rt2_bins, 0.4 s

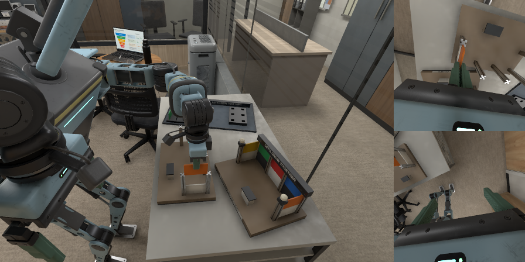R 378 -353 394, 0 1 -100, 0 -100 -1, 110. L 539 -53 186, 0 0 -100, -17 98 0, 3. Base. Camera 577 -501 699, -6 77 -63, 100 9 1

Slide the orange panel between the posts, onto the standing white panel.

0 128 128 128 128 128 128 0 128 128 125 128 128 128 255 128 128 128
